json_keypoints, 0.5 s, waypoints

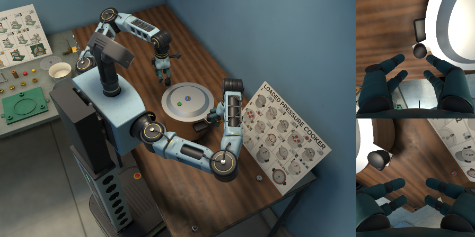R 375 -309 219, -7 -2 -100, 52 -85 -2, 31, tips 19 -24 109, 19 24 109, -19 24 109, -19 -24 109. L 358 84 232, 1 4 -100, -41 -91 -4, 40, tips 18 28 131, 19 -28 131, -19 -25 131, -19 25 131. Base. Camera -290 -797 1282, 40 47 -78, 76 -65 0
{"right": {"points": [384.1, -306.1, 338.3, 361.7, -287.0, 219.2, 388.7, -330.7, 218.2], "thumb": [18.6, -23.8, 108.6], "index": [18.6, 23.7, 109.0], "middle": [-18.6, 23.9, 109.0], "ring": [-18.6, -23.9, 108.8]}, "left": {"points": [357.2, 79.4, 351.9, 345.9, 56.3, 230.9, 370.3, 111.3, 233.0], "thumb": [18.0, 28.0, 131.2], "index": [18.6, -28.4, 131.0], "middle": [-18.6, -24.9, 130.5], "ring": [-18.6, 24.9, 130.7]}, "base": [0.0, 0.0, 0.000]}

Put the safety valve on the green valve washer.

{"right": {"points": [403.4, -406.5, 295.1, 377.0, -390.9, 176.3, 402.4, -435.9, 176.0], "thumb": [18.6, -24.2, 108.8], "index": [18.6, 24.2, 109.3], "middle": [-18.6, 23.4, 108.9], "ring": [-18.6, -23.4, 108.8]}, "left": {"points": [361.1, 228.7, 345.0, 349.0, 203.5, 224.6, 373.2, 257.9, 225.5], "thumb": [18.0, 27.7, 131.3], "index": [18.6, -27.6, 131.0], "middle": [-18.6, -27.3, 131.2], "ring": [-18.6, 27.2, 131.2]}, "base": [0.2, -0.1, 0.000]}
